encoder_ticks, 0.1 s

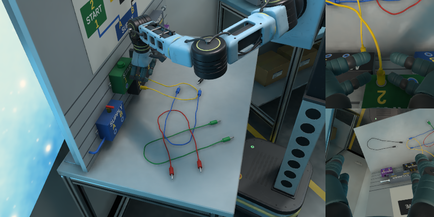R joints 164 18 -105 76 157 -115 -26, 281 -58 610, 0 0 -100, 0 100 0, 112, tips 19 -66 131, 19 66 131, -19 66 131, -19 -66 131. L joints 70 73 -74 96 82 -84 -55, 485 405 157, 7 1 -100, -22 98 -1, 26, tips 18 21 109, 19 -20 109, -19 -21 109, -19 21 109. Torso joints 793. Base. Camera -96 1108 835, 43 -59 -68, -85 -53 -7
3912,2251,849,2911,3840,737,1756,112,19,-66,131,19,66,131,-19,66,131,-19,-66,131,2845,2876,1211,3137,2979,1088,1421,26,18,21,109,19,-20,109,-19,-21,109,-19,21,109,793,0,0,2048

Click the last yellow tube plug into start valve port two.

3913,2251,849,2912,3840,737,1756,112,19,-66,131,19,66,131,-19,66,131,-19,-66,131,2844,2918,1217,3264,2989,1072,1367,29,18,21,109,19,-23,109,-19,-21,109,-19,22,109,793,0,0,2048
